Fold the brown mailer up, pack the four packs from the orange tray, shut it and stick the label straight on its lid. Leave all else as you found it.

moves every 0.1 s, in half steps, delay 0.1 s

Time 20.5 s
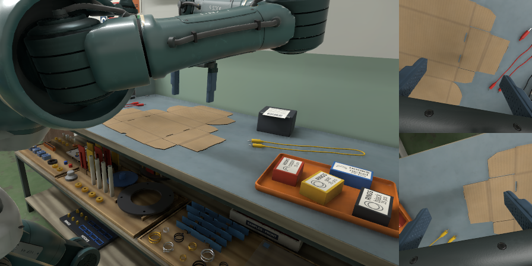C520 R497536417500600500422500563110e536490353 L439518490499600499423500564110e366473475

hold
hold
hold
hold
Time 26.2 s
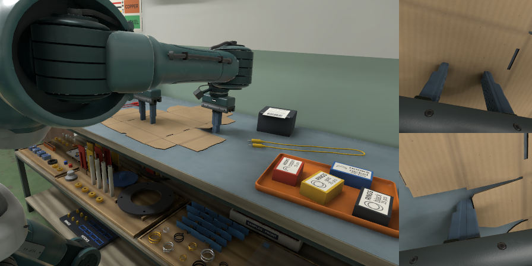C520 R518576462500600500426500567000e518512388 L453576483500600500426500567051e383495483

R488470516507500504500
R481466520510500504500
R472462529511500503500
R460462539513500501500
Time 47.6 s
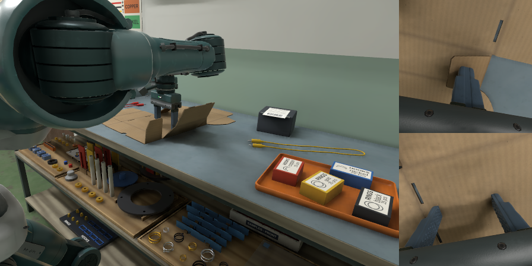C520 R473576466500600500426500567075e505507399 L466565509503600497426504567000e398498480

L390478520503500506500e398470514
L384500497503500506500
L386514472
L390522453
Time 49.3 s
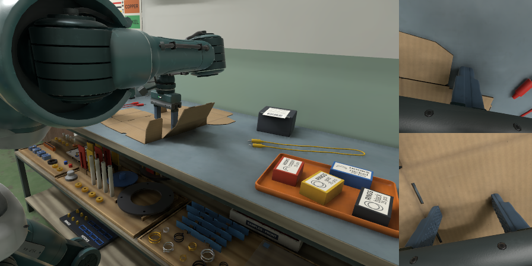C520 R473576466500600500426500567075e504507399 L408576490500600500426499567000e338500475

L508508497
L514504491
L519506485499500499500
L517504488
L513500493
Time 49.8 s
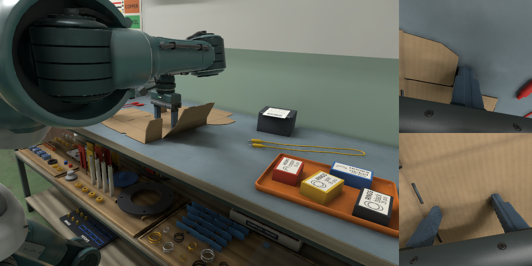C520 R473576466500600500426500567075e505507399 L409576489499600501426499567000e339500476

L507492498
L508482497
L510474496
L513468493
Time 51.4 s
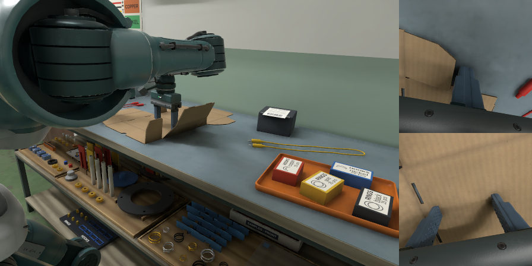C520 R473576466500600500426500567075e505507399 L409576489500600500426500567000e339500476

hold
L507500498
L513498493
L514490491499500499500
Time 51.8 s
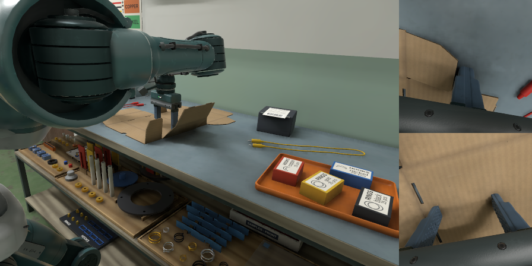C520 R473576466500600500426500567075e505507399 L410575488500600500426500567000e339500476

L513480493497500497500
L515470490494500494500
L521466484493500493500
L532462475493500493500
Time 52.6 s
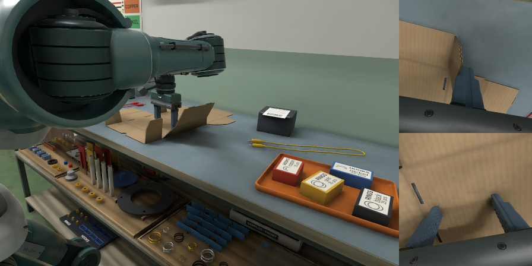C520 R473576466500600500426500567075e505507399 L421563478507600494426509566000e342496477

L560520452501500501500
L549538461503500503500
L537548469504500504500
L525552480506500506500
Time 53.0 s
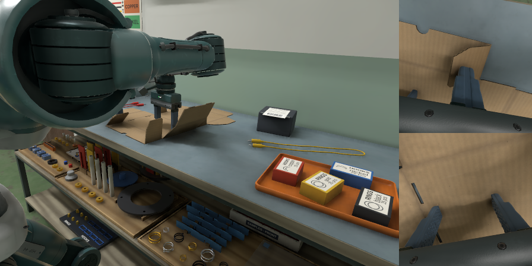C520 R473576466500600500426500567075e505507399 L432567469505600496426507567000e356494481

L517552488504502507500e547504509
L508540497503500506500
L501516501503500503500
L492476512497500497500
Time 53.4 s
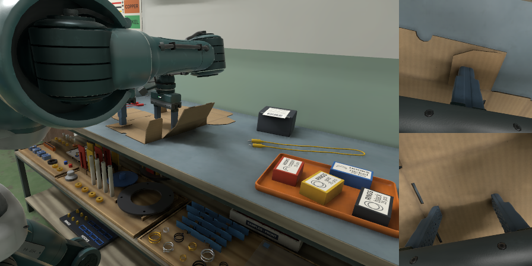C520 R473576466501600500426500567075e505507399 L434574466501600500426501567000e365494483

L475432520494500494500
L440418528497500497500
L411442523503500506500
L408484492504500507500
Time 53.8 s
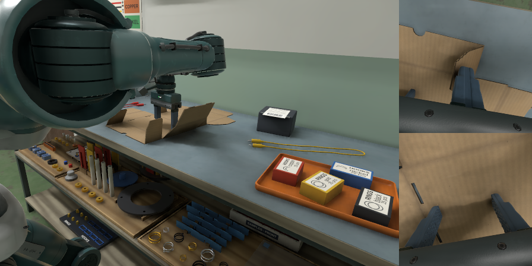C520 R473576466500600500426500567075e505507399 L426562470503600498426503567000e354492481

L423516462e431514473
L464538463e476510491
L504542482
L515532495
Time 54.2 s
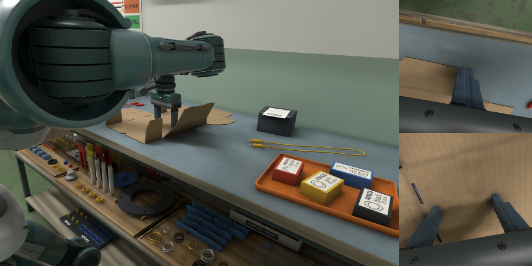C520 R473576466500600500426500567075e505507399 L414565464501600500426500567000e341495476

hold
hold
hold
hold
L512502511
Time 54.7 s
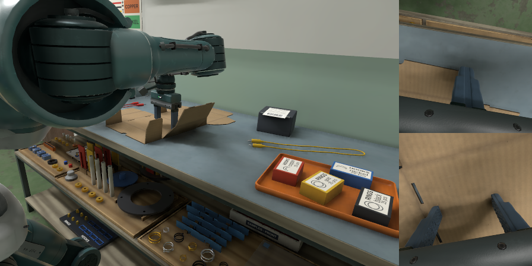C520 R473576466500600500426500567075e505507399 L415567464500600500426500567000e344495477

L520498519
L519488521
L513478518
L518472522
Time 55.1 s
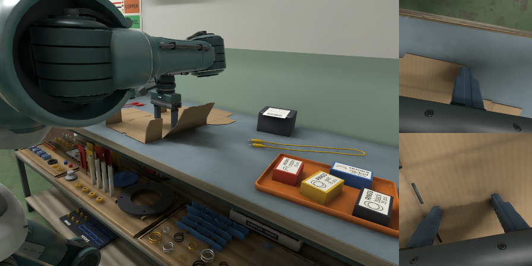C520 R473576466500600500426500567075e505507399 L418566466500600500426500567000e346494478

L526468528
L532470536
L539472543
L544480550
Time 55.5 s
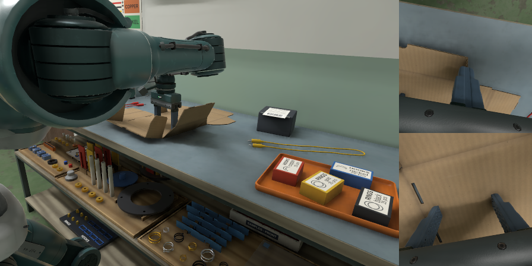C520 R473576466501600500426500567075e504507399 L422560470499600499426500567000e349492479

L548488554e540482507
L548500557e544488509
L547508555
L539516546
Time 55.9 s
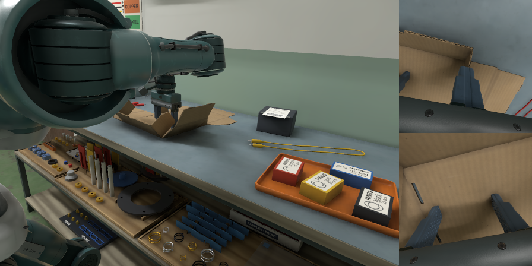C520 R473576466501600500426500567075e504507399 L431556480500600500426500567000e357489480

L533520537
L528520532
L523514528
L518488522
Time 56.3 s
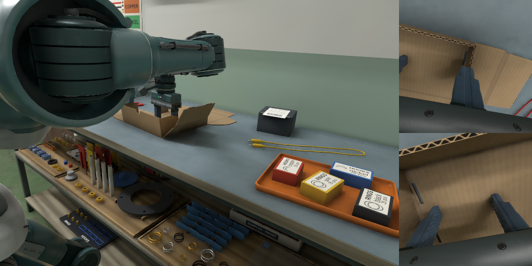C520 R473576466500600500426500567075e504507399 L437558487500600500426500567000e364490482

L515460517500502500500
L510442512500516500500
L507442510500532500540e506476494
L517462519500552500540e517484497
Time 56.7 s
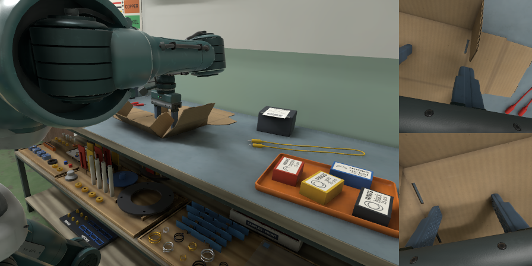C520 R473576466500600500426500567075e504507399 L440552491500600500429500570000e366488482

L531488535500564500540e534498502
L539504543500570500540
L539506546500572500540
L538504544501574501540
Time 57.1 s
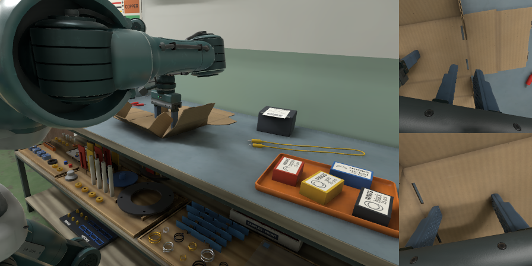C520 R473576466500600500426500567075e505507399 L445546496500600500464500593029e372487482

L538504544501574501540
L539504543500572500540e549506497
L538506544500572500540
L538510544500572500540
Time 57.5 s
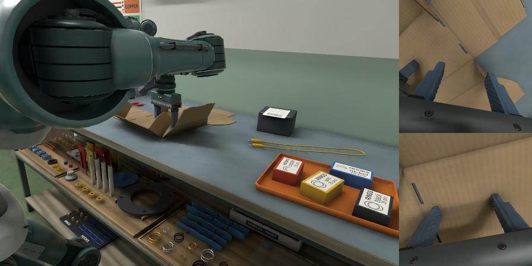C520 R473576466500600500426500567075e505507399 L453547505500600500515500599065e382489482

L535522542500570500536
L528556529501558499500
L515590517503542500500
L503594506500522500500e503536503
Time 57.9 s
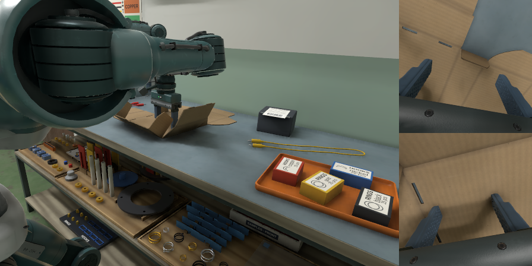C520 R473576466500600500426500567075e504507399 L460552513500600499559501580101e392494481

L497574500500508500500
L499544499
hold
L501504501
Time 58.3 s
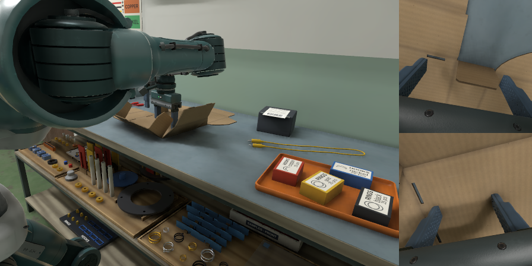C520 R473576466500600500426500567075e505507399 L460567513500600500567500574110e393501482

hold
hold
L497502497
L493500490500502500500
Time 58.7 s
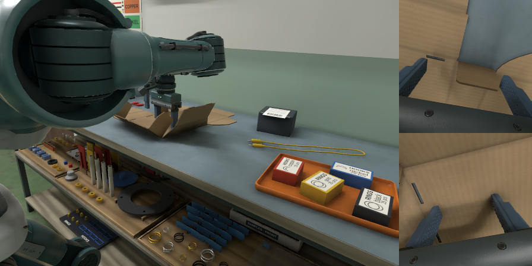C520 R473576466500600500426500567075e505507399 L460567513500600500567500574110e393501482

L488492489
L488480489
L483470483494500506500
L480464478489500509500
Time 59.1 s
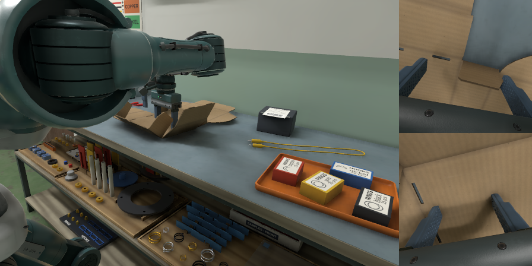C520 R473576466500600500426500567075e505507399 L458565510500600501568499573110e389499483

L474462472485500513500
L468466464481500517500
L461478457479500519500
L456486456481500517500e483488500
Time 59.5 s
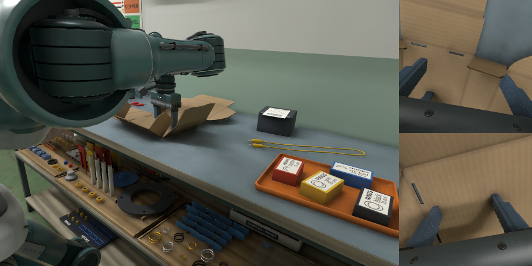C520 R473576466500600500425500567075e504507399 L454556506494600493568509573110e387496483

L455496454483500515500e476490502
L458506457488500513500
L462512461490500510500
L465518464
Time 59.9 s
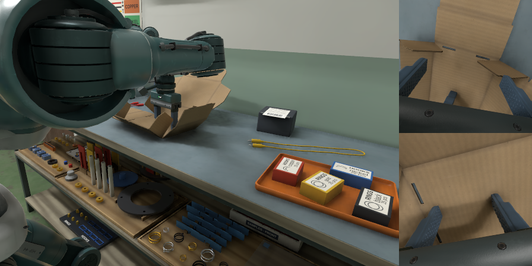C520 R473576466500600500425500567075e504507399 L446552497486598485566520572110e382493483

L468524470494500503500
L472528474497500500500
L481528485503500497500
L493524496506500494489
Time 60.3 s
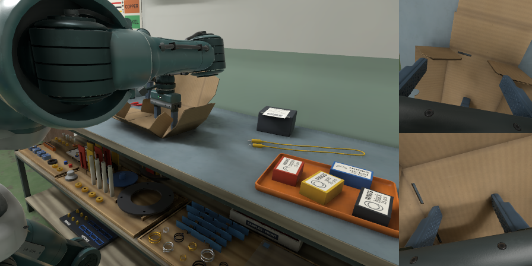C520 R473576466500600500425500567075e504507399 L440554490486598485567520572110e374494483

L502518504
L507514510496500504475
L512510511492500509500
L513512512493500507479
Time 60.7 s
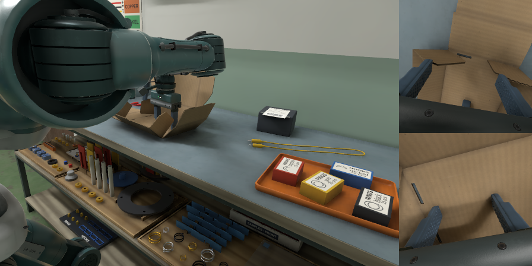C520 R473576466500600500425500567075e504507399 L439556490489599488567516572091e372495484

L513512512
L513514512500500500481
L514514514504500496500e501496499
L512516514508500491480
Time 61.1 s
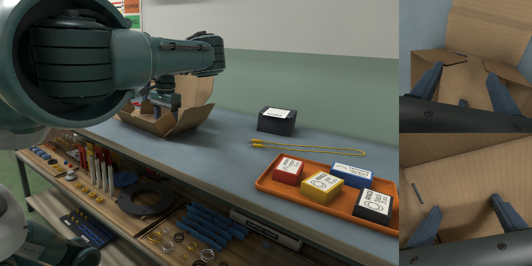C520 R473576466500600500425500567075e504507399 L442557492486598486567519572061e376495484

L512518514514500486500
L509518511517500483482
L509518508514500486500
R501520499499500501471 L504516507508500491485
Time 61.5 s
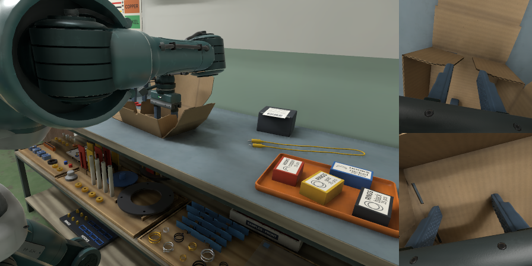C520 R473576466500600500425500567075e504507399 L444559494496600496568506573032e373495484

R506478497 L502518504504500496500
R508426497499502501500 L500518503501500499488
R511382500 L499518501
R510372498 L499514499
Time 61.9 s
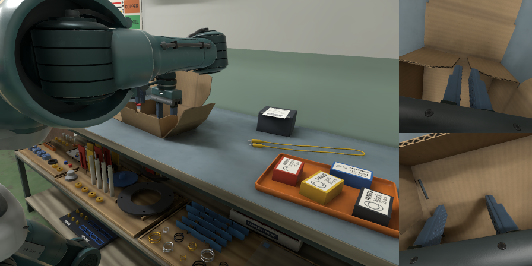C520 R474570465500600499426500567055e506504398 L445560495500600500568500573008e371495484

R517376491503500500500 L500512500
R531390482504502501500
R557426460510502504500
R583464441517502505500
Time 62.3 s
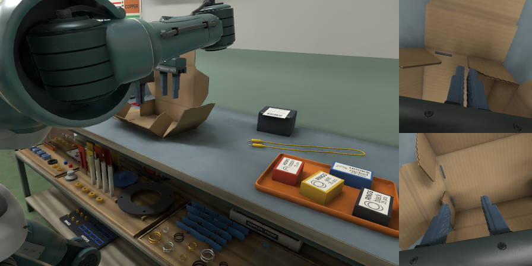C520 R478544464500600502427498568046e509491394 L444561495500600500568500573006e371496484

R599490428520502505500
R600500427520502505500
R597502427519502507500
R597504427519502507500e560520373
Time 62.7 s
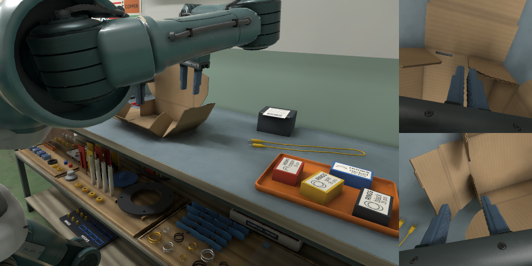C520 R497539450496599516428487568046e528491372 L444561495500600500568500573006e371496484

R597514432523502508500e548528371
R591532448526502508500e535540379
R563568486528504508500
R529594522528506508500
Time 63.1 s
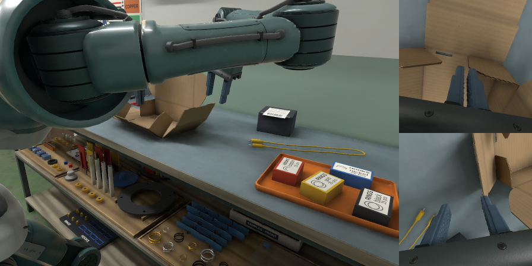C520 R516542436491594532430471565046e538497346 L444562495500600500568500573006e371496484

R491590547521504509500
R467564552514502508500
R470534538
hold
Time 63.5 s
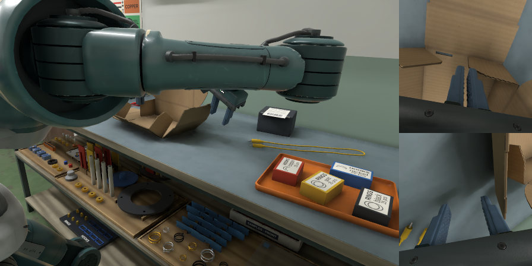C520 R517558443487587547434457561046e539508344 L444562495500600500568500573006e371496484

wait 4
R500500500
hold
hold
R500502500
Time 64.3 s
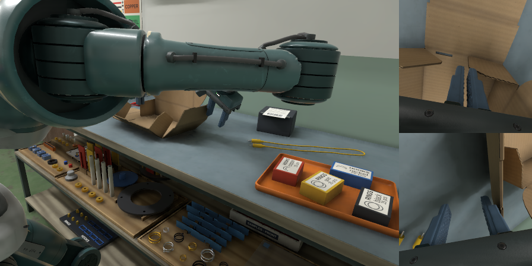C520 R515559444486587548434456561046e539508345 L444562495500600500568500573006e371496484

hold
R500494497499500499500
R501452482487498493500
R496408469474496489500
R474392481467494485500e484420551
R449408504464494485500
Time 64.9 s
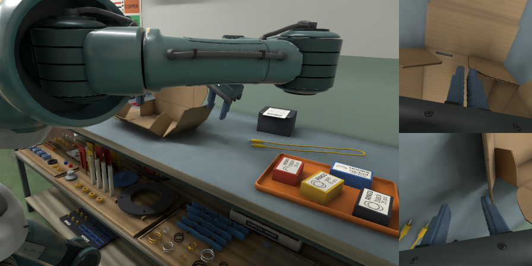C520 R515550441490591540432464564046e539503346 L444562495500600500568500573007e371496484

R422442539467496488500
R404476563473498494500
R397494576476498496500
R397498576477498495524
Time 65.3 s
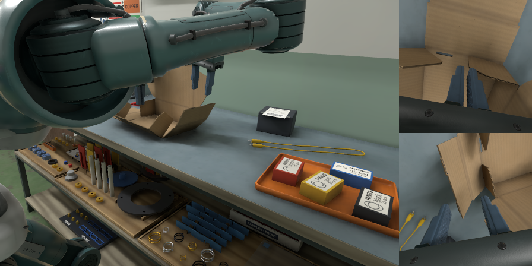C520 R501537447496598518428485567046e530490368 L444562495500600500568500573006e371496484

R399506575480498495500
R404526569482498496500
R431568550487498499500
R457606528
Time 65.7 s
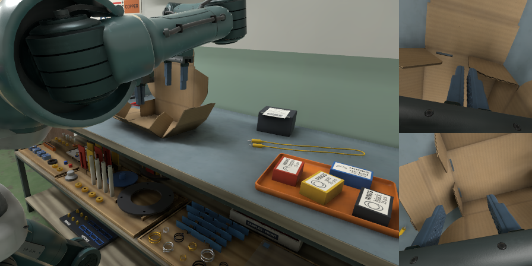C520 R480538462499600502427498568068e510489392 L444562495500600500568500573007e371496484

R480628512500500500500
R492626506e499554507
R497610503e499546504
R500586500e499542504 Le503498500
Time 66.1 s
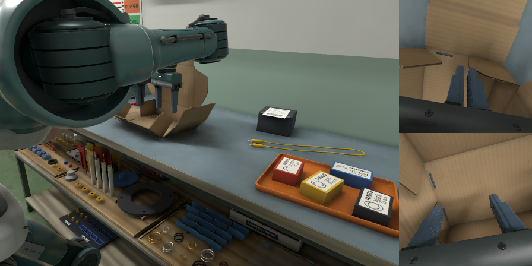C520 R474562466500600500426500567070e505500398 L444562495500600500568500573006e371496484

R501560501
R501540501 L501502501
R501530501 L500494500
R500526500 L500482500
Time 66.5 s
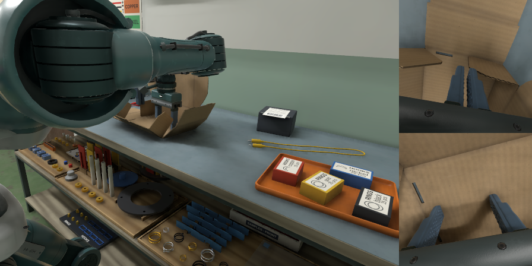C520 R474576466500600500426500567070e505507399 L444562495500600500568500573007e371495484

R500528500500500500500 L501472501
L502466504
L502460504
L500460503
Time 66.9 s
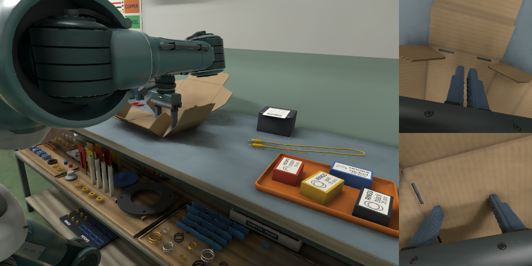C520 R474576466500600500426500567070e504507399 L444556495500600500568500573007e370494483

L501474501
hold
hold
hold
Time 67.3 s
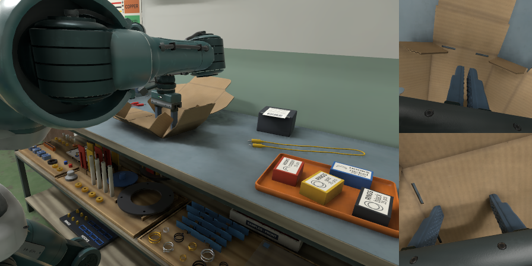C520 R474576466500600500426500567070e504507399 L444550494500600500568500573007e370492483

L502502504499500501540
L502502504499500501540
L500504503500500500540
L500504503500500500540
L502502504500500500540
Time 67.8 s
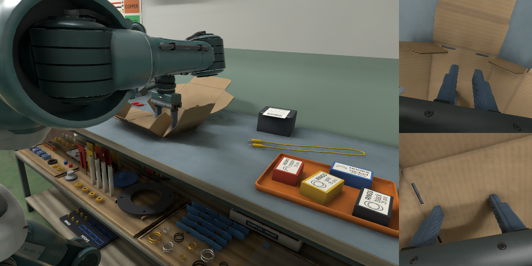C520 R474576466500600500426500567070e504507399 L444550495500600500568500573027e370492483

L503502503500500500540
L503502503500500500540
L500502503499500501540
L500502503499500501540
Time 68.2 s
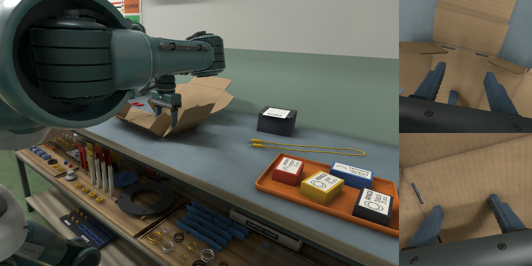C520 R474576466500600500426500567070e504507399 L444550495500600500568500573063e370492483

L501502501500500500538
L503504503
hold
hold
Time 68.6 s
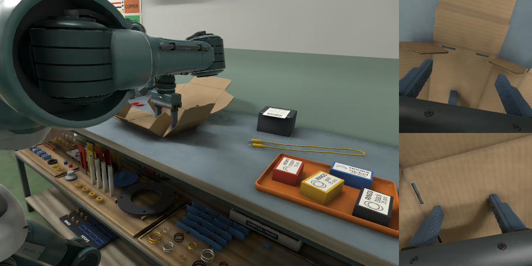C520 R474576466500600500426500567070e504507399 L444550494500600501568500573099e370492483

hold
L507500513
L522498529
L532496542e537494499
